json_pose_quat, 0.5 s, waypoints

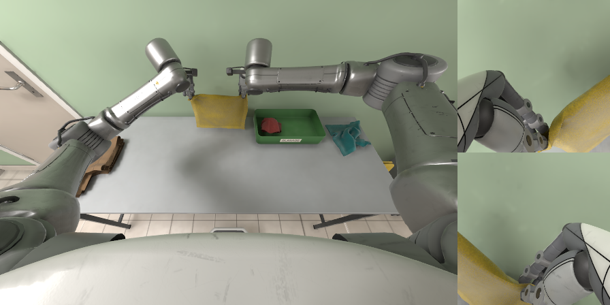R 718 -64 1059, 0 0 -100, 100 7 0, 0, tips 17 39 135, 28 54 136, 7 57 136, -11 51 132. L 712 171 1060, 0 0 -100, -100 7 0, 1, tips 17 -39 135, 26 -53 136, 7 -59 137, -12 -51 132. Base. Head 0 57. Camera 128 1 1494, 54 0 -84, 0 -100 0
{"right": {"position": [0.718, -0.064, 1.059], "rotation": [0.002, 0.681, 0.732, -0.002], "gripper": 0.000, "thumb": [0.017, 0.039, 0.135], "index": [0.028, 0.054, 0.136], "middle": [0.007, 0.057, 0.136], "ring": [-0.011, 0.051, 0.132]}, "left": {"position": [0.712, 0.171, 1.060], "rotation": [0.000, 0.682, -0.732, -0.001], "gripper": 0.001, "thumb": [0.017, -0.039, 0.135], "index": [0.026, -0.053, 0.136], "middle": [0.007, -0.059, 0.137], "ring": [-0.012, -0.051, 0.132]}, "base": [0.000, 0.000, 0.000], "head": [0.001, 0.999]}

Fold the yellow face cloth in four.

{"right": {"position": [0.669, -0.064, 1.022], "rotation": [0.003, 0.681, 0.732, 0.000], "thumb": [0.020, 0.062, 0.126], "index": [0.021, 0.041, 0.130], "middle": [0.006, 0.049, 0.132]}, "left": {"position": [0.664, 0.172, 1.024], "rotation": [-0.002, 0.682, -0.732, 0.000], "gripper": 0.000, "thumb": [0.019, -0.062, 0.126], "index": [0.022, -0.041, 0.130], "middle": [0.006, -0.049, 0.132], "ring": [-0.012, -0.052, 0.132]}, "head": [0.002, 0.998]}
